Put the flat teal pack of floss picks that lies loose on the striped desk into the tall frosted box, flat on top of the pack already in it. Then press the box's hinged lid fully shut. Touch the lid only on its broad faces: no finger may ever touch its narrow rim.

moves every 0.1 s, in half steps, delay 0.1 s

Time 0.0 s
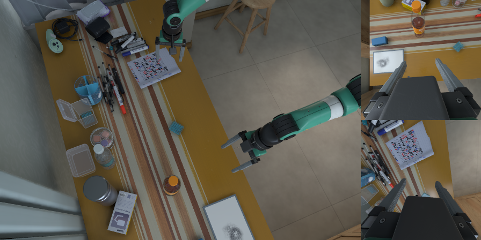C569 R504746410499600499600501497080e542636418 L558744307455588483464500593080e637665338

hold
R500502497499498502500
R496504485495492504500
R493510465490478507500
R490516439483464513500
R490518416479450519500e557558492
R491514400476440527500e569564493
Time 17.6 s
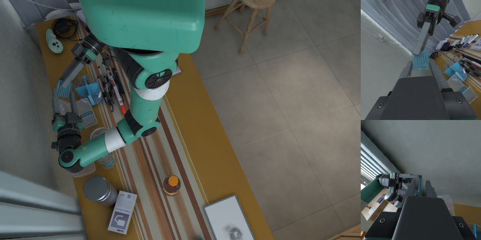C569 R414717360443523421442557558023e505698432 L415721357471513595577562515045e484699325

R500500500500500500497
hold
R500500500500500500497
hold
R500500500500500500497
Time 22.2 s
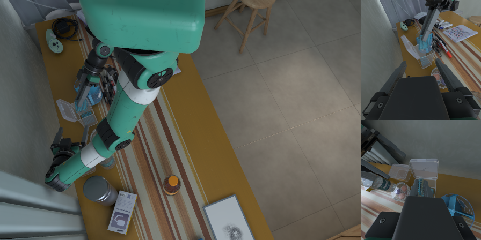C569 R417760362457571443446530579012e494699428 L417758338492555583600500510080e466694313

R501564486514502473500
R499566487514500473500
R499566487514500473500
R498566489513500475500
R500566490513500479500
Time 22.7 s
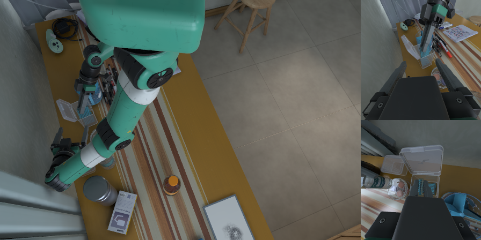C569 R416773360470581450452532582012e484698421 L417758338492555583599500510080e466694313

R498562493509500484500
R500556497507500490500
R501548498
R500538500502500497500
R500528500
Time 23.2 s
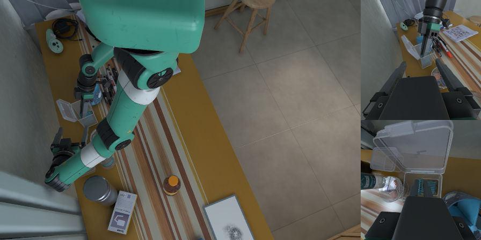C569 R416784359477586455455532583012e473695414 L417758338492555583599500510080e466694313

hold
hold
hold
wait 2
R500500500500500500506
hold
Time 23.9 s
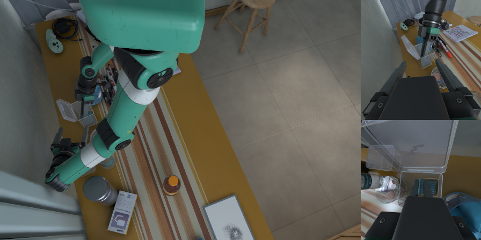C569 R416786359477586455455532583012e469693412 L417758338492555583600500510080e466694313

hold
hold
R500498500
R499492502496500505500
R496484505493500512500
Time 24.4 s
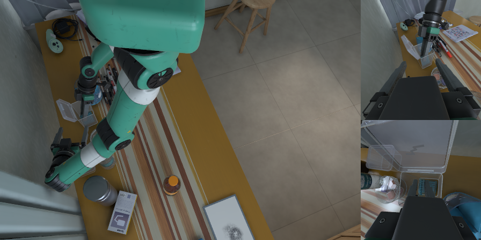C569 R416786359477586455455532583018e469694412 L417758338492555583600500510080e466694313

R494472508489500522500
R493460510484500528500
R493450510481500536500
R496446512479500539500
R498440516477500542500
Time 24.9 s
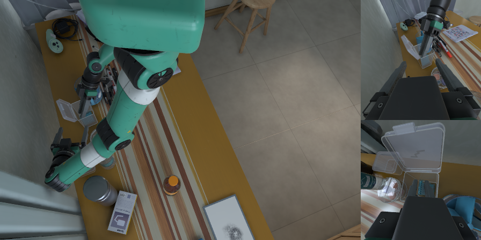C569 R415780360465578448450531581018e478697418 L417758338492555583600500510080e466694313

R503434520475500544500
R508424526475502544500
R514414532475502541500
R519400536473506537500
R522388541472508532540
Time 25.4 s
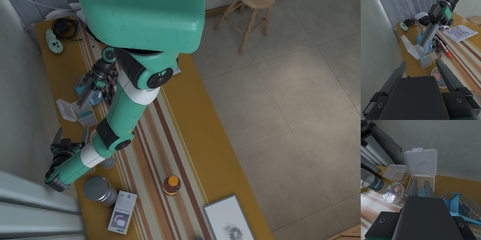C569 R416767364446557437442529576018e493699427 L417758338492555583600500510080e466694313

R526380549468514524540
R529380556465518517540
R527394552467518511540
R523416544474514506532
R514446528483510503500
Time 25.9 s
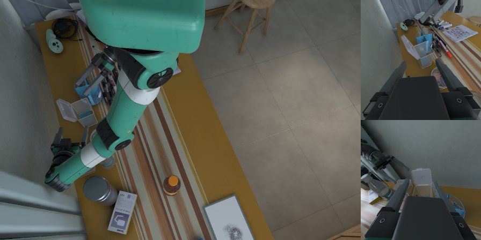C569 R421746374434536434445536575070e511697435 L417758338492555583600500510080e466694313

hold
R502488504494502501500
hold
hold
R500500500
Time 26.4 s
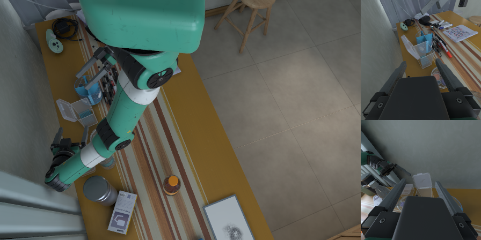C569 R423741376432532434447540575080e517695435 L417758338492555583600500510080e466694313

hold
hold
hold
L497504515
L493510530500502500500
L488516553500504500500
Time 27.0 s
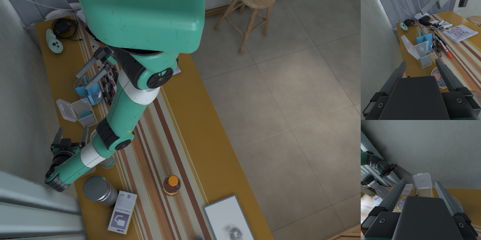C569 R423741376432531434447540574080e517695435 L417758338492555583600500510080e466694313

L485520568500506500500
L482520576500508500500
L483516574500508500500
L487510565500506500500
L498504553500506500500
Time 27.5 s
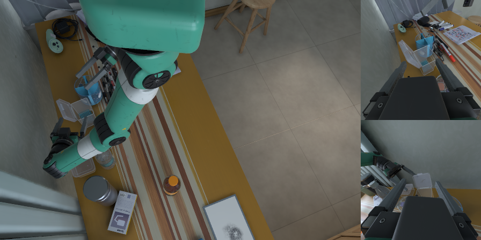C569 R423741376432531434447540574080e517695435 L414762350495555583600500506080e463694316

L509496541498502499500
L521490533497496498500
L529486528495488496500
L536486529494482495500
L539488531492476494500
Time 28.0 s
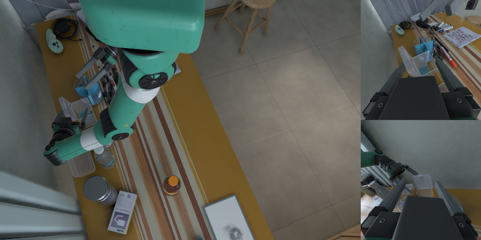C569 R423741376432531434447540574080e517695435 L416761358496556582600499506080e468696321

L541490532490472493500
L542496531489470492500
L544500532489468492500
L541508532489468492500
L539516531489468492500
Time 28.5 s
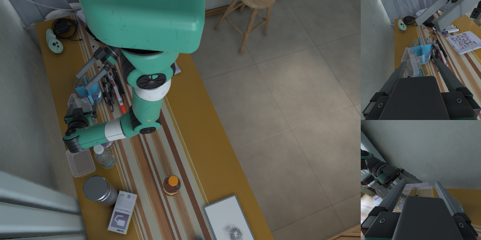C569 R423741376432531434447540574080e517695435 L423760364485563576597495523080e487699328

L536522529490470493500
L531526525490472493500
L526530519492478494500
L521530515494482495500
L516530509
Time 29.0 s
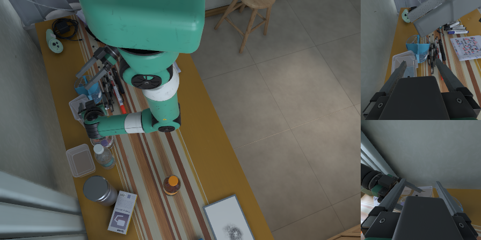C569 R423741376432531434447540574080e517695435 L430764369474569568590493542080e502698328

L512528507
L512526504
L512524501
L513526499
L516526499
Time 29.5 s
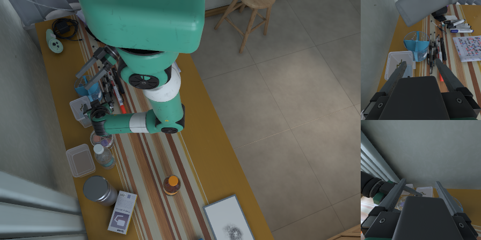C569 R422741376432531434447540574080e517695435 L432768371470570565588494547080e504698327

L513522499499500494500
hold
hold
hold
L514504501
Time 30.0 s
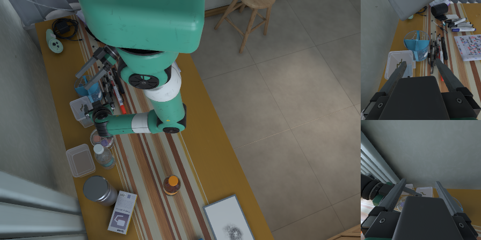C569 R422741376432531434447540574080e517695435 L432769370468569565588497547080e505697327

L518486499
L525462489
L533438479
L545422466
L558420461
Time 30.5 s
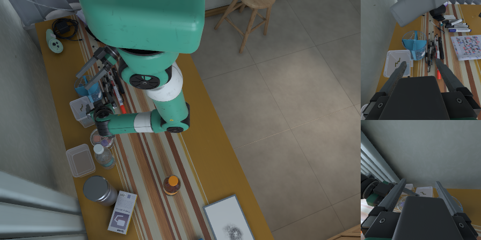C569 R423741376432531434447540574080e517695435 L435765369471570565588494547080e509697328

L560430462
L551444470
L533464482
L519480491
hold
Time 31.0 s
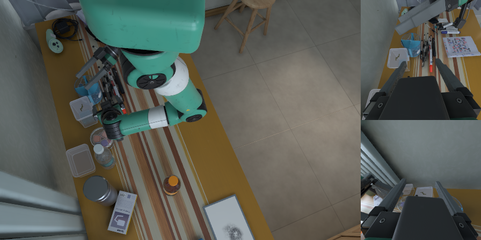C569 R423741376432531434447540574080e517695435 L445752362471571565588493547080e519693336

hold
hold
hold
hold
hold
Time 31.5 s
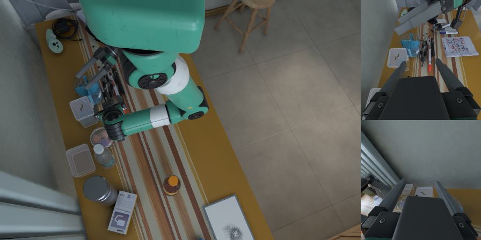C569 R423741376432531434447540574080e517695435 L446751362472571565588493547080e520692337

hold
hold
hold
hold
hold
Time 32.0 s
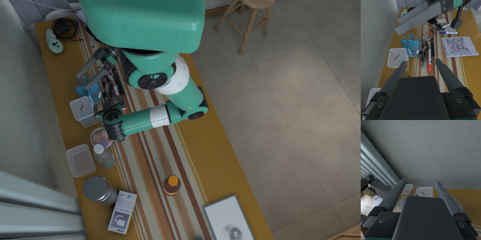C569 R423741376432531434447540574080e517695435 L446751362472571565588493547080e520692337

done
